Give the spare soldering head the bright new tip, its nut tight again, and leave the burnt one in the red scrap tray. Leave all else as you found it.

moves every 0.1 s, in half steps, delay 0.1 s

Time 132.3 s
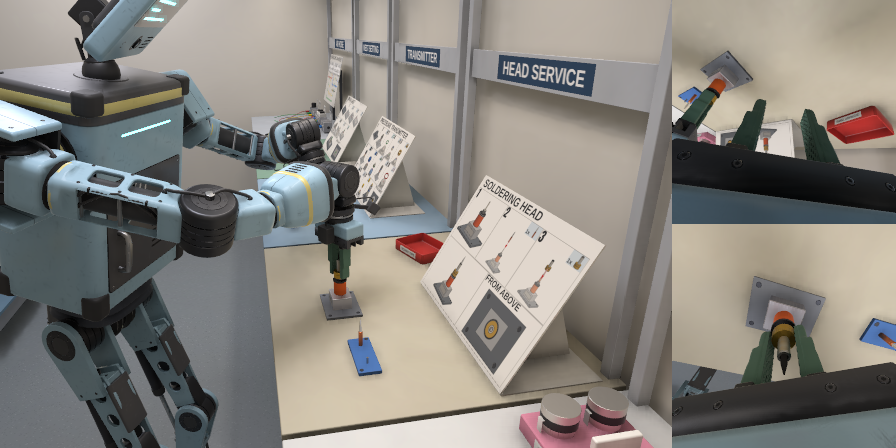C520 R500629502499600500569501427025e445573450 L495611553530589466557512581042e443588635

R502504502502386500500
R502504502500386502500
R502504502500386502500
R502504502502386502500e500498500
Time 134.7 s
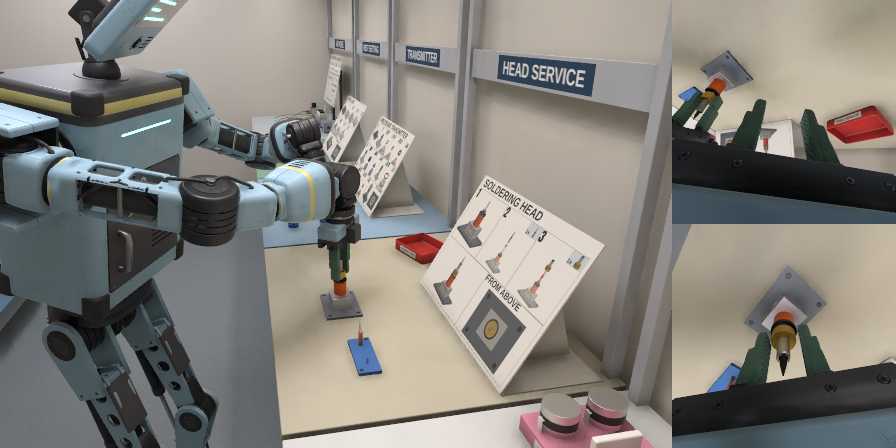C520 R500630502499600500556501583033e446569450 L496611553530589466557512581042e443587635

R500498502500608500500
R500500500500608500500
R500500500500608500500
R500500500500608500500e496516501
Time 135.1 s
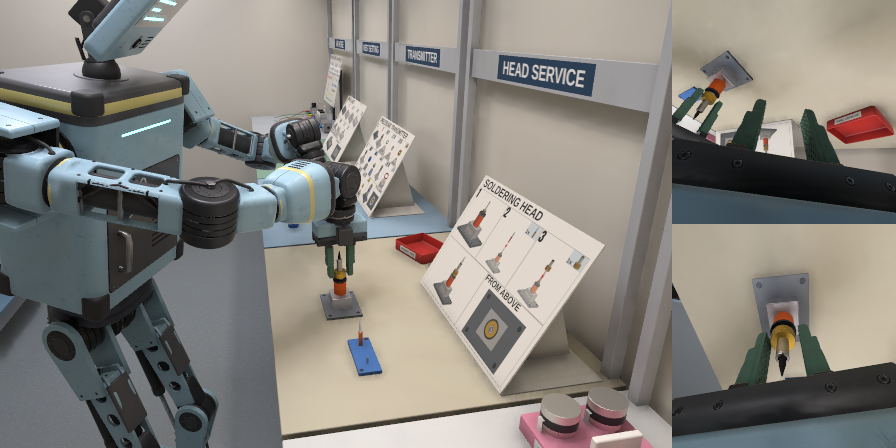C520 R500630503499600500599501517033e446570450 L496611553530589466557512581042e443588635

R500500500498608498500
R500502500498608500500
R500500500500608500500
R500500500500608500500
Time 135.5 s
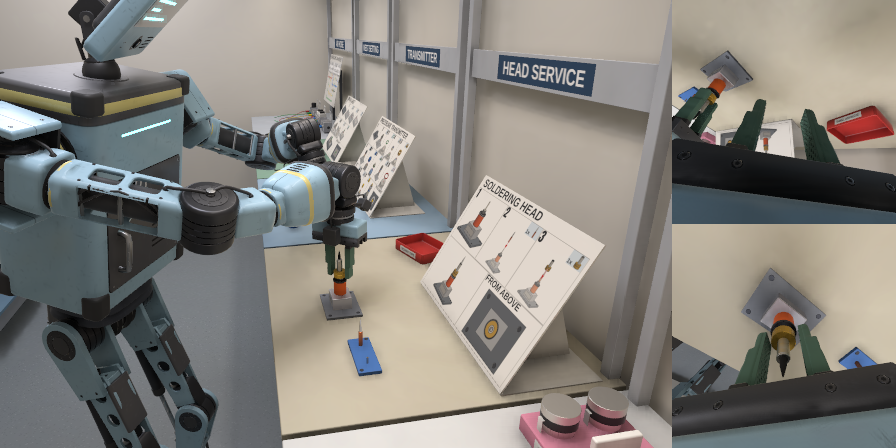C520 R500630503498600500581501441033e445573451 L496611553530589466557512581042e443588635

R500500500498608500500
R500500500498608500500
R500500500498608498500
R500500500500606498500e495518505
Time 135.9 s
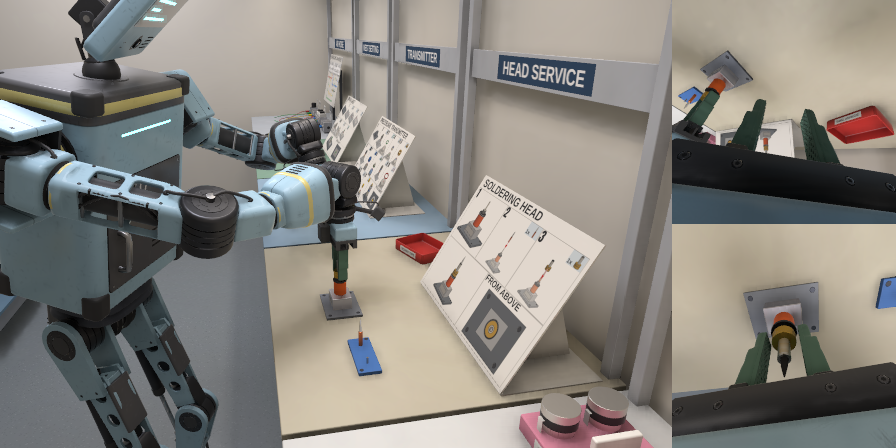C520 R500630502499600500513500401033e445575451 L496611553530589466557512581042e443588635

R500500500500608500500
R500500500500608500500
R500500500498608500500
R500500500500608500500
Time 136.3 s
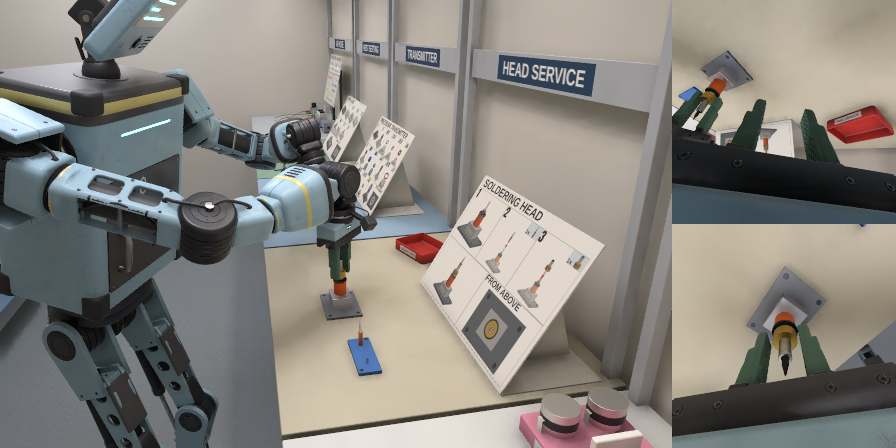C520 R500630502499600500438499421033e443578452 L496611553530589466557512581042e443587635

R502500500500608500500
R500500500500608500500
R500500502500600500500e494520511
R500500500498562500500
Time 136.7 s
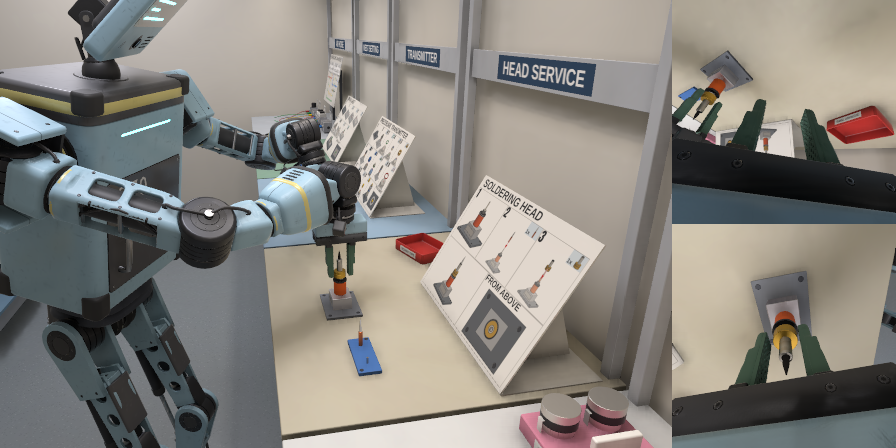C520 R500630502499600500401499490033e442581454 L496611553530589466557512581042e443587635

R500500500498522500500
R502498500500504500500
R500500500500500500481
hold
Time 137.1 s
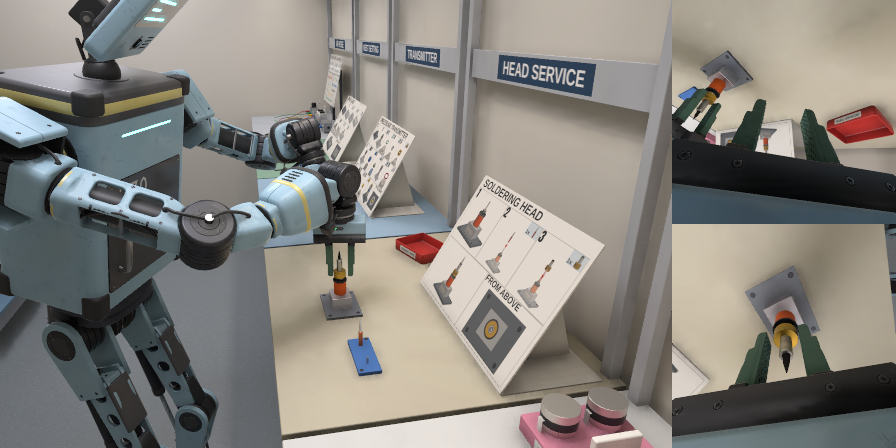C520 R500630503499600500400499509033e442582455 L496611553530589466557512581042e443588635

hold
hold
R502500500500492500500
R502500500500456500500
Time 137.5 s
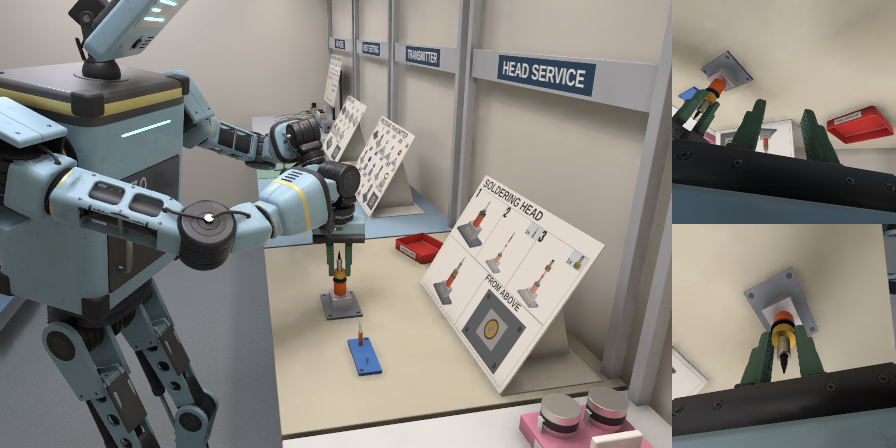C520 R500630503498600500400498508025e442582455 L495611553530589466557512581042e443588635

R502500500502416500500
R502500498502394500500
R502500498500390500500
R504500499500390500500
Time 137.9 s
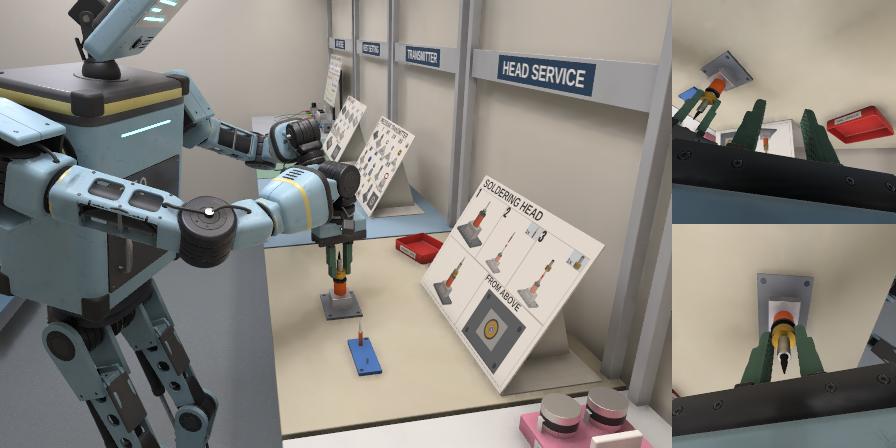C520 R500629503498600500414498449025e443580453 L495611553530589466557512581042e443588635

R504500501500390500500
R504502501500390500500
R504502501502390500500
R504502501502390500500
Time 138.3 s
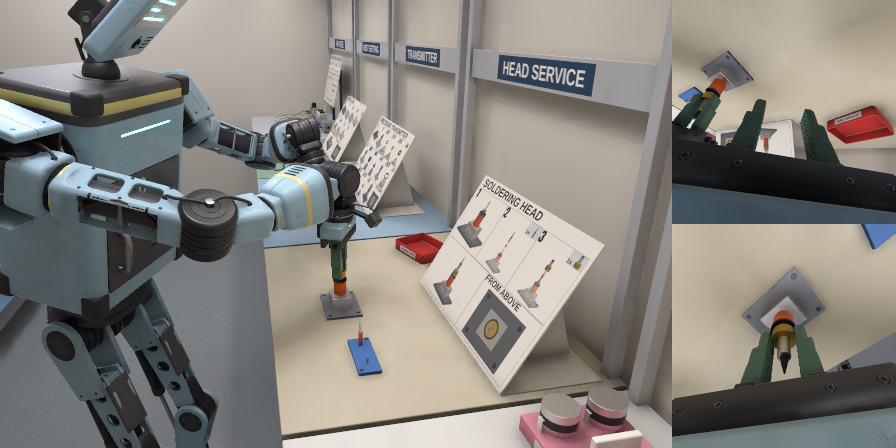C520 R500629503498600500477499403025e444576452 L495611553530589466557512581042e443588635

R504502501502390498500
R504502501502390498500e501496494
R504502501502390500500
R502502502502390500500
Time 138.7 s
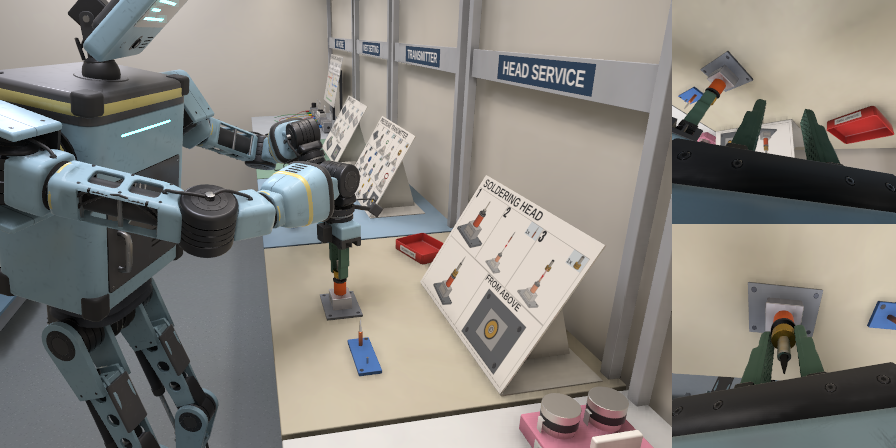C520 R500629502499600499554500416025e445574451 L495611553530589466557512581042e443588635

R502502502502392500500
R502502502502392502500
R502502502502390502500
R502502502502390502500
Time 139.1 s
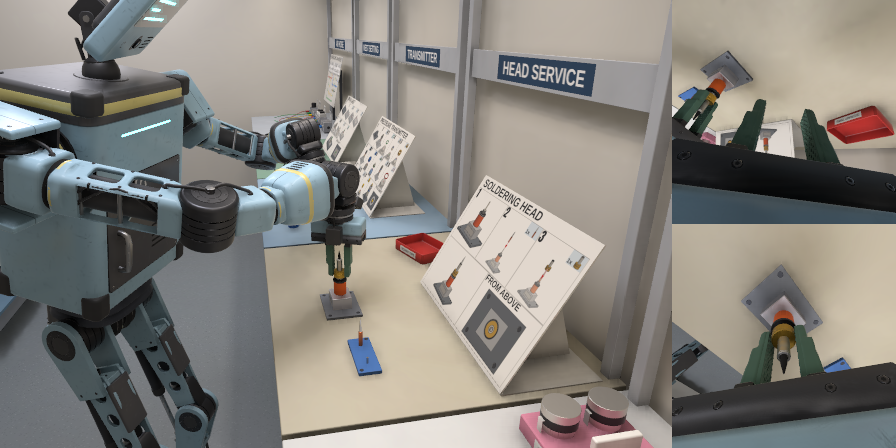C520 R500629502499600499598501480025e445572450 L495611553530589466557512581042e443588635

R502502502502390502500
R500502502502390502500
R500502502502390502500
R500502502500390502500
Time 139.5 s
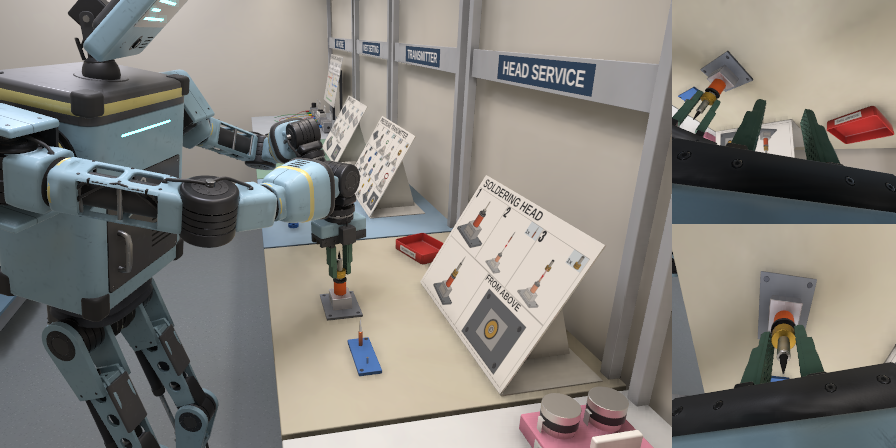C520 R500629502499600500582501557025e446569450 L495611553530589466557512581042e443588635

R500502502500392502500
R500502502500392502500
R500500500500392502500e500500500
R500500500502392502500
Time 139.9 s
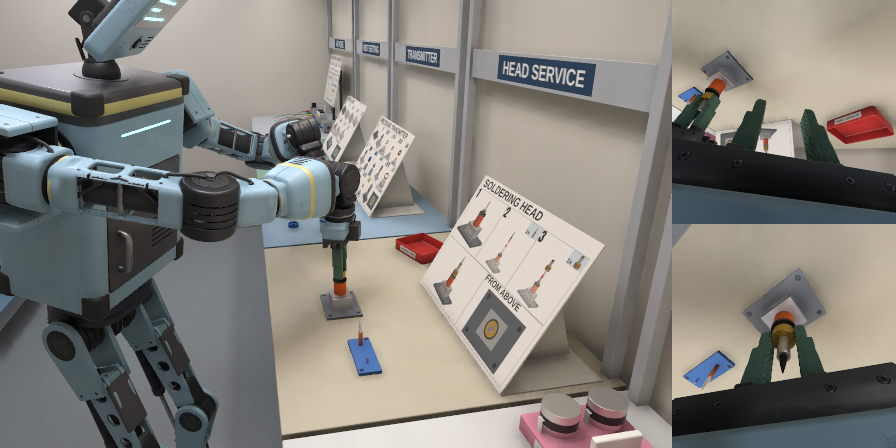C520 R500629503499600500516501599025e446567450 L495611553530589466557512581042e443588635

R498498500502400502500
R498498500500436500500
R500498500500476500500
hold
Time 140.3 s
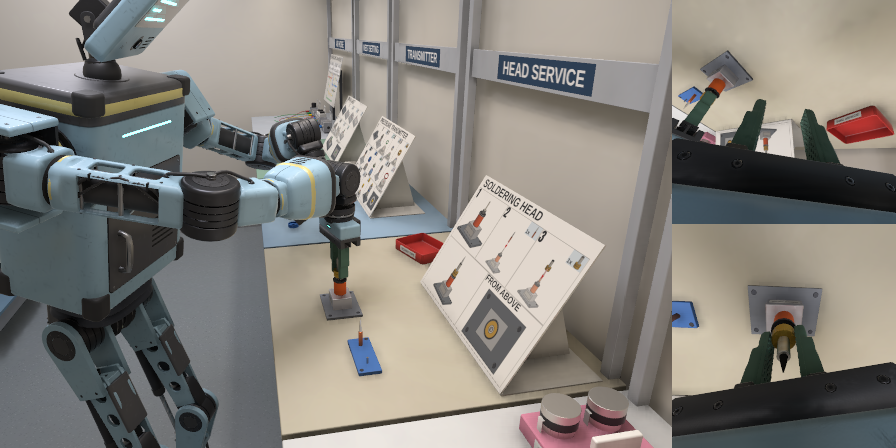C520 R500629503499600500459500591025e447567449 L496611553530589466557512581042e443588635

hold
R500498500500498500500
R500498500500490500500
R500496500500484500500
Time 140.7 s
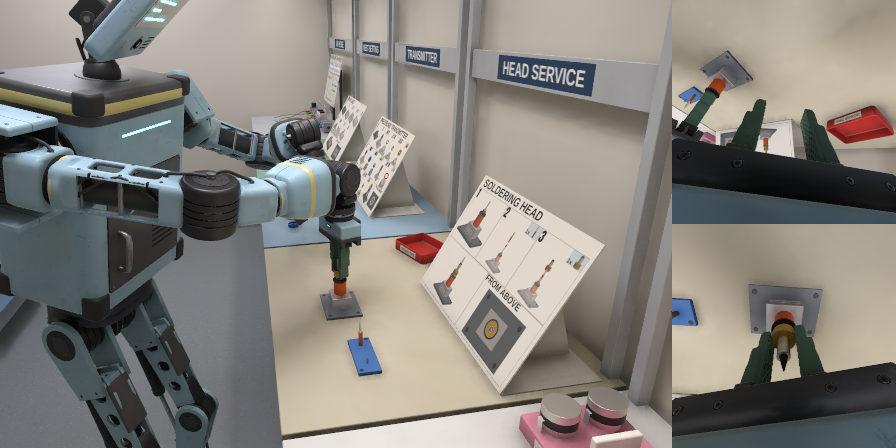C520 R500628503499600500457499590025e447566450 L496611553530589466557512581042e443588635

R500496500500484500500
R500494500500488500500
hold
hold
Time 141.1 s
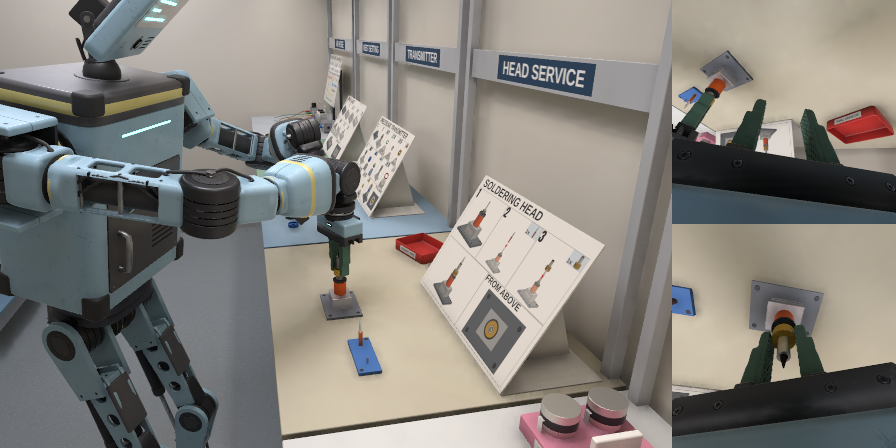C520 R500627503499600500448499585025e447566449 L496611553530589466557512581042e443588635

hold
R500498500
R498492500
R498484500
R500476498 L500500498
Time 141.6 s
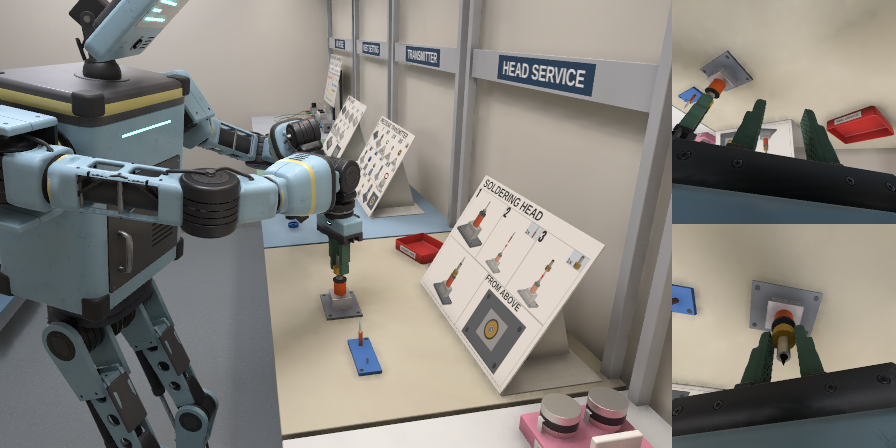C520 R500626503499600500448499585025e447565449 L496611553530589466557512581042e443588635

R500468498 L500502488500500498500
R500460498 L500506474500500498497
R498450498 L497510449503500496500
R499448492 L496514429503500494500
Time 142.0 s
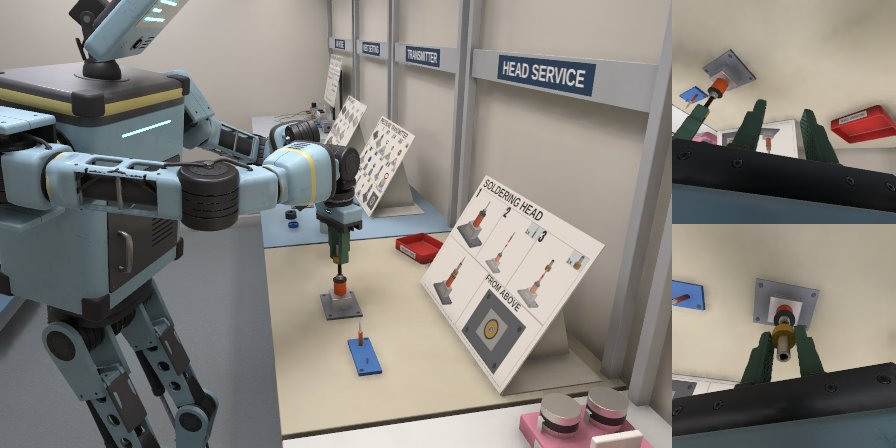C520 R500619502499600500448499585025e447562448 L496612549531589466557511582039e444589633

R499454476501504496500 L496516413503500490500e535546422
R498466457501508492500 L497520405503500490500
R497480433502514486500 L496520398501500490500
R498494413502518482500 L495518400501498490500
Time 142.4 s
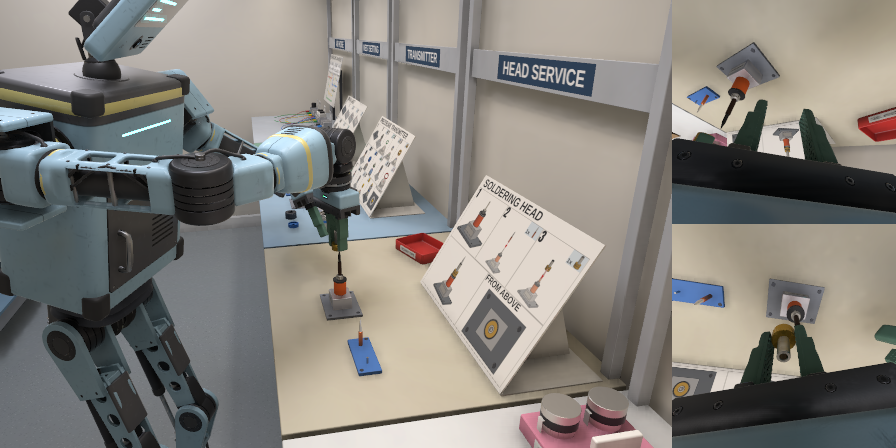C520 R500610496503600500452501588025e447557442 L494616530537587468558506581039e451598617

R497500403501518480500 L494516408503498492497
R495500400501518480500 L497514421503500492500e517522422
R496500398502520482500 L498510441e509516445
R496502398502520482500 L497508463501500496500e510500471
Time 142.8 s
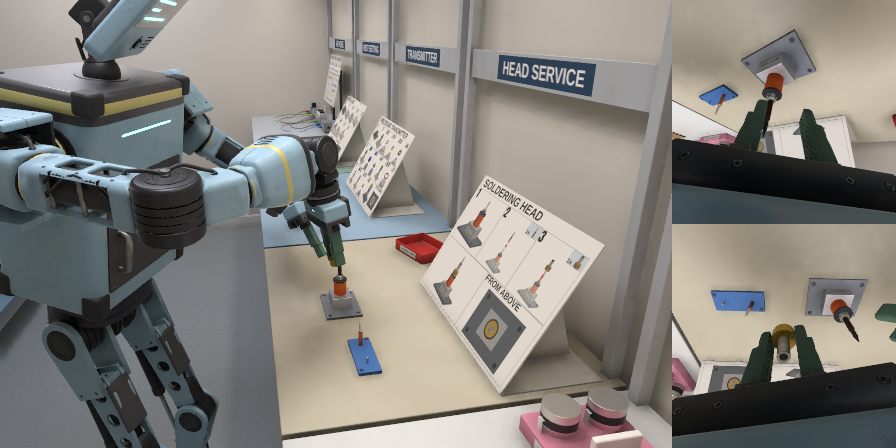C520 R499609475518598500465507593025e440557420 L493619512542586470558500582039e457603599

R496500398503520480500 L498502484e509492491
R496500398503520480500
R496500398503520480500
R495500400501520480500
